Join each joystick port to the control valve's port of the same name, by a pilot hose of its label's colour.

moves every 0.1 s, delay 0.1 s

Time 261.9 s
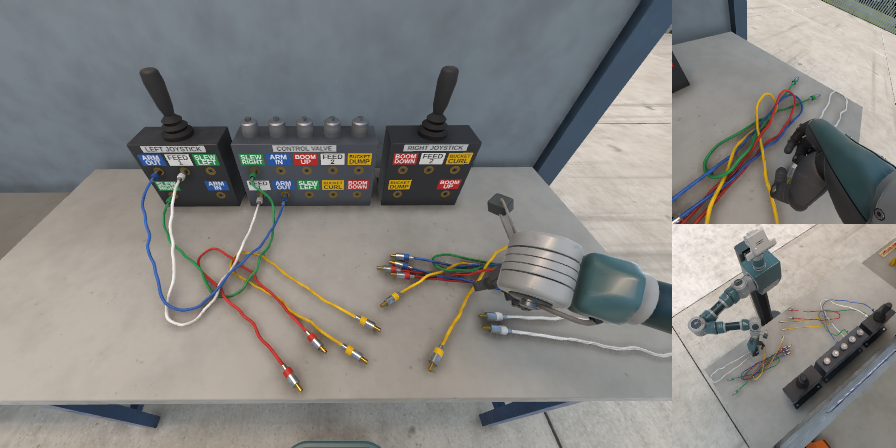C547 R572611315481594528597514518012t517528607i517566608m506543574r490540566l479539560e622553248 E500547

R482500499 B500482500
R481499499 B500482500
R481500499 B501481500
R481500499 B500482500
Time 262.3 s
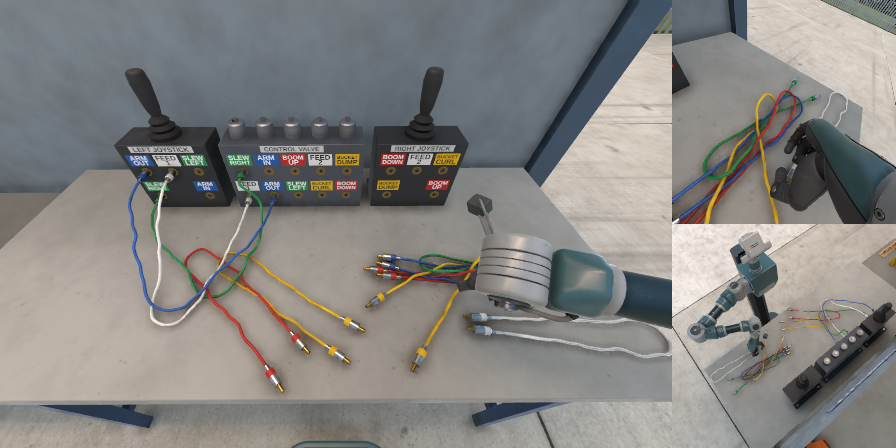C547 R565612315481594528597514518012t517528607i517566608m506543574r490540566l479539560e620552257 E500547

R481499499e491494521 B500482500
R481499499e490487522 B500482501
R481499499e490490521 B501482500
R482500499 B501482500
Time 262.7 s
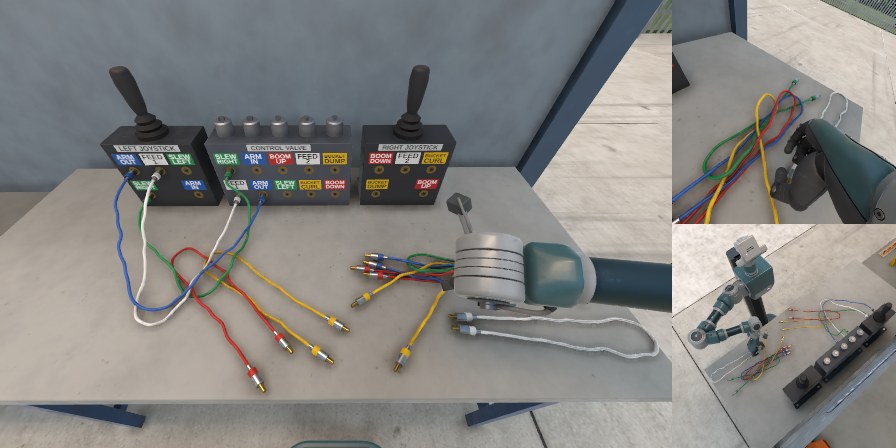C547 R558611314481594528597514518012t517528607i517566608m506543574r490540566l479539560e616549267 E500547

R482500499 B500482500
R482499498 B500482501
R482499498 B500482500
R482500498 B500483500
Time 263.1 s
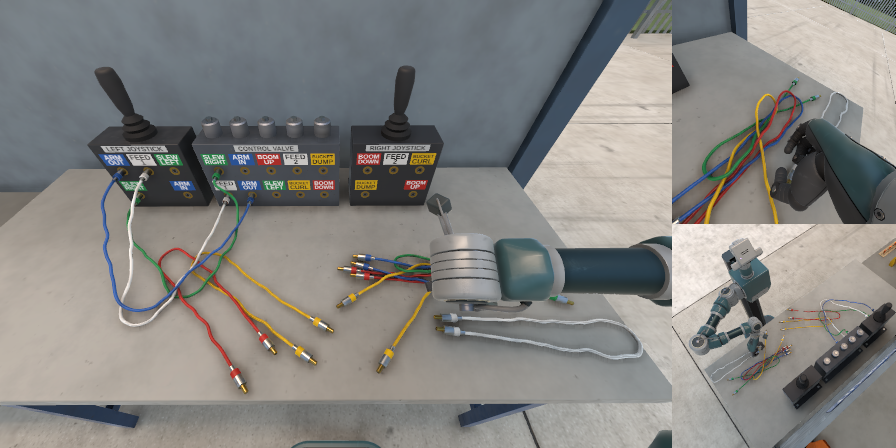C547 R550611314481594528597514518012t517528607i517566608m506543574r490540566l479539560e611548276 E500547

R483500499 B500483500
R483499498 B500483500
R483499499 B501483500
R483500499 B501484500
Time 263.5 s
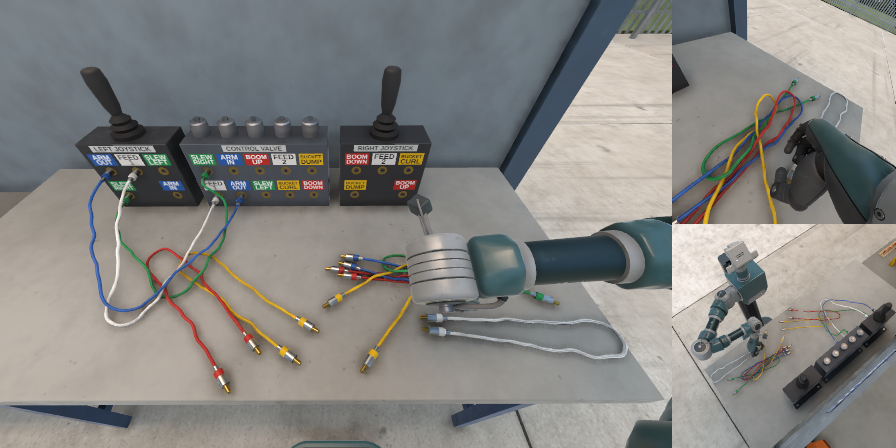C547 R543611314481594528597514518012t517528607i517566608m506543574r490540566l479539560e605548284 E500547

R483500499 B500484500
R483499499 B500484500
R484499498 B500484501
R485500499 B500485501
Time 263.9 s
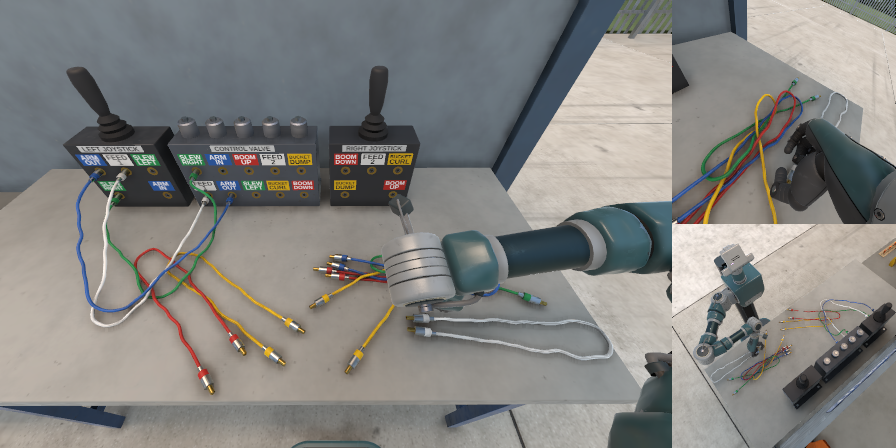C547 R537611314481594528597514518012t517528607i517566608m506543574r490540566l479539560e599548292 E500547

R485500499 B500485500
R485499499e487497511 B500486500
R485499499 B500486500
R486500499 B500487500
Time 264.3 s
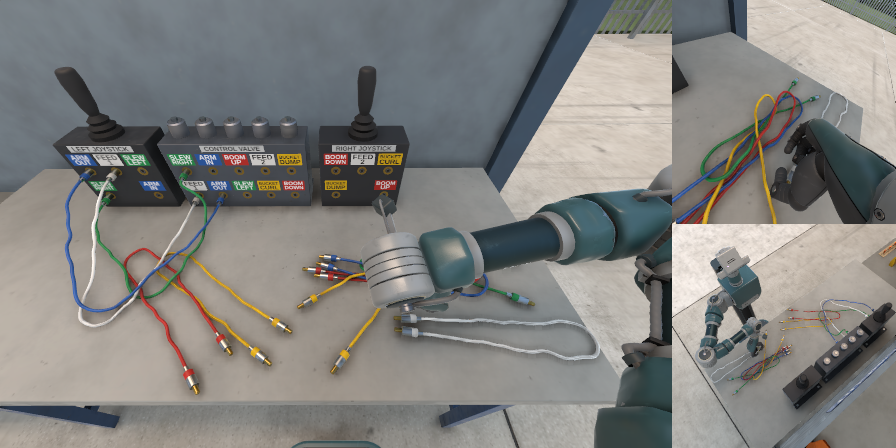C547 R531611314481594528597514518012t517528607i517566608m506543574r490540566l479539560e593548297 E500547

R486500499 B500487500
R487499499 B501487500
R487499499500500499500 B501487500
R488500499 B500488500
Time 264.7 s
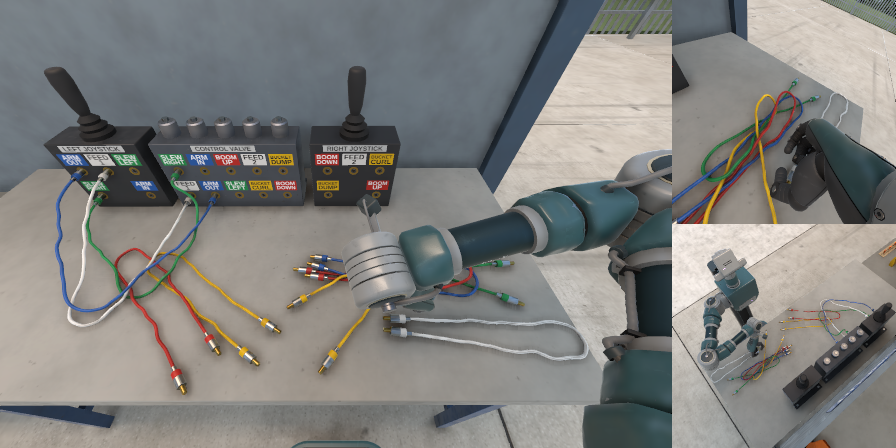C547 R526611314481594528597514518012t517528607i517566608m506543574r490540566l479539560e587548302 E500547

R488500499 B500489500
R488499498 B500489500
R488500498 B500489500
R489500499 B500490501
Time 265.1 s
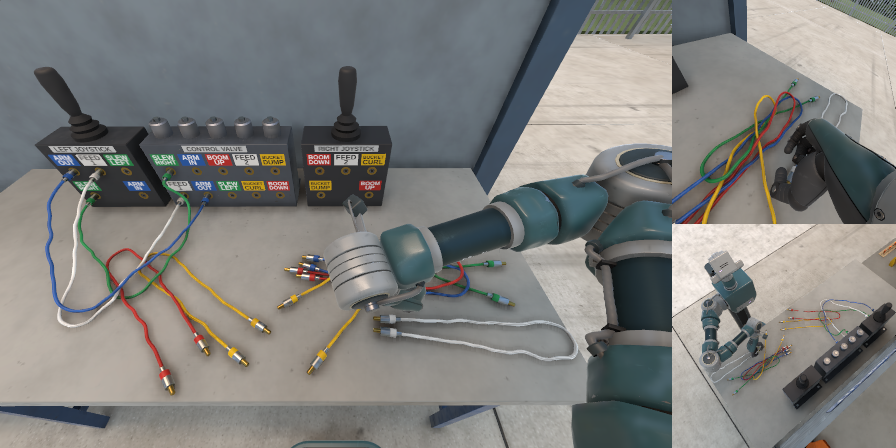C547 R521611313482594528597514518012t517528607i517566608m506543574r490540566l479539560e582548305 E500547

R490500499 B500491500
R491499499 B500491500
R491499499 B500491500
R492499499 B500492500
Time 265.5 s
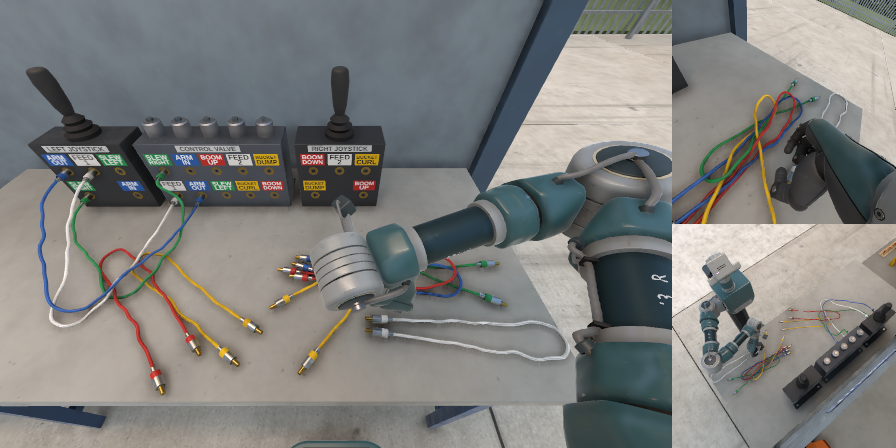C547 R517611313482594528597514518012t517528607i517566608m506543574r490540566l479539560e578548308 E500547

R492500499 B500493500
R492500499 B500493500
R492500499 B500494500
R494500499 B500494500
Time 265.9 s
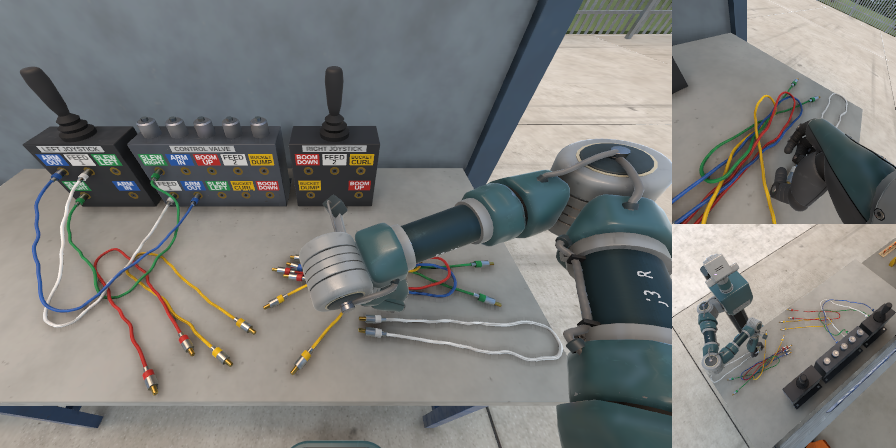C547 R514611313482594528597514518012t517528607i517566608m506543574r490540566l479539560e575549309 E500547

R494500498 B500495500
R494499499 B500495500
R495499499 B500496500
R496500499 B500497500
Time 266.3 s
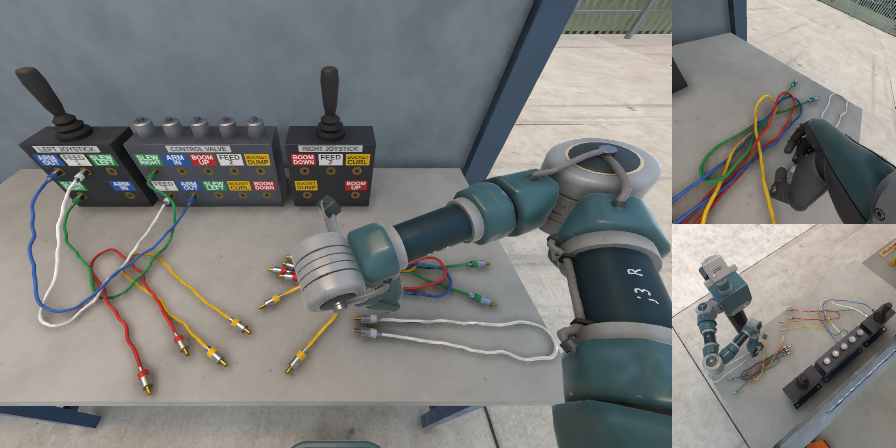C547 R512611313482594528597514518012t517528607i517566608m506543574r490540566l479539560e572549310 E500547

R497500499 B500497500
R497500499
B500498500
R498500499
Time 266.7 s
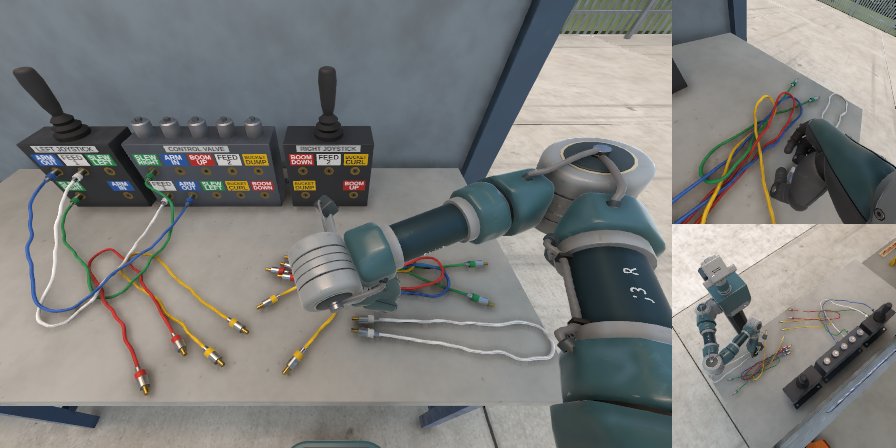C547 R511611313481594528597514518012t517528607i517566608m506543574r490540566l479539560e571549311 E500547

hold
hold
R497496502e501493500
R495491506501498500500e498484499
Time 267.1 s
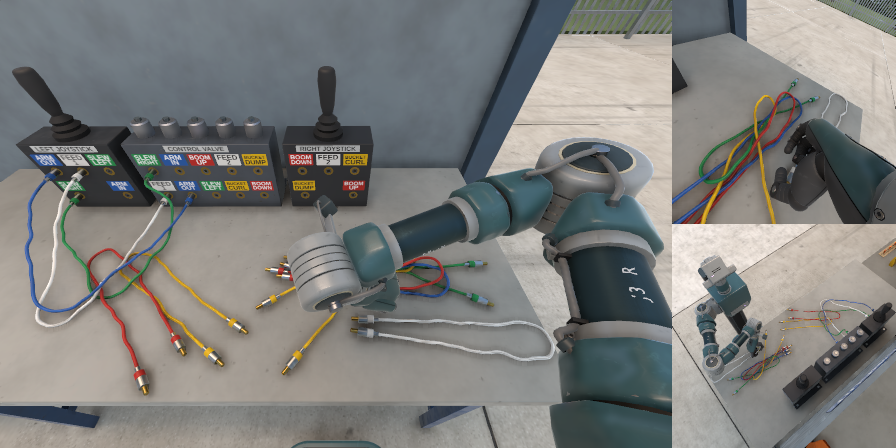C547 R511611313482594528597514518012t517528607i517566608m506543574r490540566l479539560e571549311 E500547

R492485512502492501500e500469496
R489479517503485501500e502458492
R487472522505478503500e509451485
R485469526506472504500e520463481
